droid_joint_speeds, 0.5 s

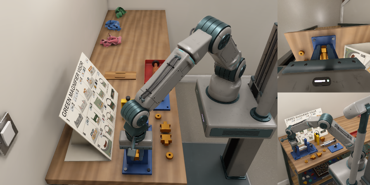R joints -53 41 -12 84 9 56 -52, 473 414 953, 0 0 -100, 100 1 0, 21. Torso joints 526. Base. Camera 432 913 1684, 4 -76 -65, -100 -4 -2

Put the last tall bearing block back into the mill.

[-0.01, -0.01, 0.00, -0.04, 0.00, 0.04, 0.01, 0.72, 0.000, 0.000, 0.000, 0.000]
